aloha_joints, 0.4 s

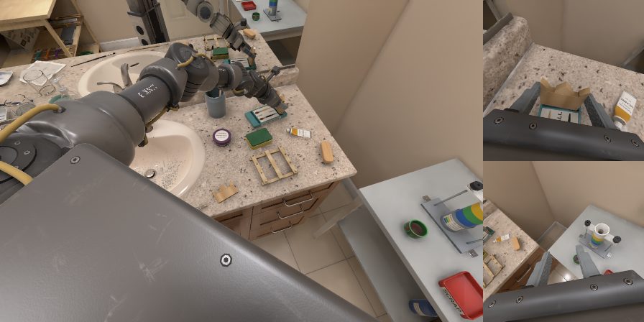R joints 96 70 -87 137 -69 -30 -37, 511 -357 1178, 70 10 -70, 15 -99 0, 45. L joints 76 22 -122 43 -4 9 -84, 804 251 932, 66 -35 -67, -55 -83 -11, 79. Torso joints 866. Base. Head 31 57. Camera 110 34 1548, 46 27 -84, 51 -86 0
[1.318, 0.382, -2.135, 0.749, -0.076, 0.157, -1.475, 0.72, 1.682, 1.227, -1.511, 2.397, -1.212, -0.518, -0.641, 0.41, 0.866, 0.000, 0.000, 0.000, 0.533, 1.003]

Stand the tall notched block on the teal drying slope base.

[1.201, 0.474, -2.067, 0.842, 0.226, 0.060, -1.557, 0.63, 1.680, 1.231, -1.511, 2.396, -1.208, -0.518, -0.646, 0.41, 0.867, 0.000, 0.000, 0.000, 0.532, 1.003]
